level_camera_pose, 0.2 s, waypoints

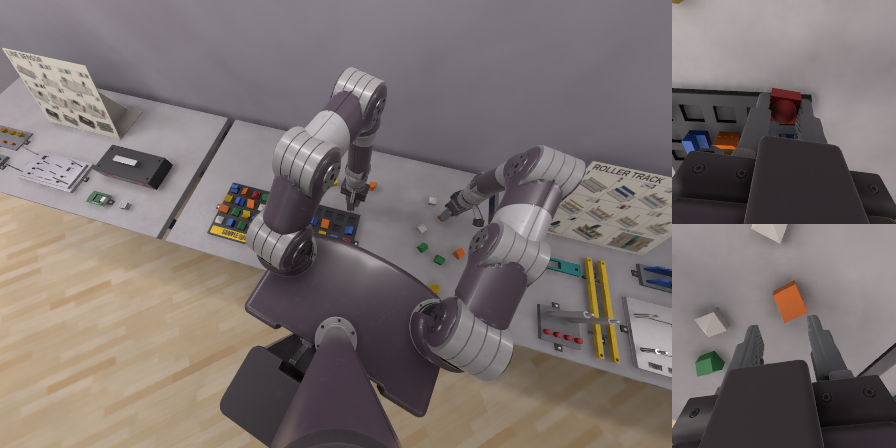R 448 812 352, 0 100 0, 93 0 37, 48. L 68 803 408, 1 100 1, 92 0 -40, 29. Base. Camera 885, 0 93 36, 100 0 0
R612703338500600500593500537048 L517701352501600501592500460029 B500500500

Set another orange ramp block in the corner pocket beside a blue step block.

R612703340501600501587499550048 L504701348500600501594500466017
